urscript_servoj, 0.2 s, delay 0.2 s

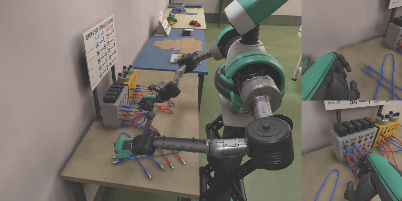R joints 57 22 -85 109 12 -99 141, 452 20 144, 38 35 -86, 64 -76 -3, 13, tips 17 27 107, 17 67 108, 6 44 74, -10 40 66, -21 39 59. L joints 70 92 -91 111 107 -26 11, 433 323 180, -1 -50 -87, -100 3 -1, 13, tips 18 -27 106, 17 -67 108, 6 -43 74, -10 -40 66, -22 -39 59. Torso joints 390. Base. Camera 232 952 818, 16 -84 -53, -98 -18 0
servoj([0.9862, 0.3801, -1.4820, 1.9055, 0.2100, -1.7224, 2.4676]) # right
rq_move(220) # right
set_thumb([0.017, 0.027, 0.107]) # right
set_index([0.017, 0.067, 0.108]) # right
set_middle([0.006, 0.044, 0.074]) # right
set_ring([-0.010, 0.040, 0.066]) # right
set_little([-0.021, 0.039, 0.059]) # right
servoj([1.2284, 1.6022, -1.5858, 1.9346, 1.8638, -0.4618, 0.1964]) # left
rq_move(220) # left
set_thumb([0.018, -0.027, 0.106]) # left
set_index([0.017, -0.067, 0.108]) # left
set_middle([0.006, -0.043, 0.074]) # left
set_ring([-0.010, -0.040, 0.066]) # left
set_little([-0.022, -0.039, 0.059]) # left
set_torso([0.390])
set_base([0.000, 0.000, 0.0000])

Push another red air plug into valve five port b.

servoj([1.0274, 0.4176, -1.5930, 2.0319, 0.2174, -1.4752, 2.2391]) # right
set_middle([0.006, 0.043, 0.074]) # right
servoj([1.2280, 1.6015, -1.5859, 1.9342, 1.8627, -0.4614, 0.1972]) # left
rq_move(219) # left
set_base([0.000, 0.000, 0.0002])
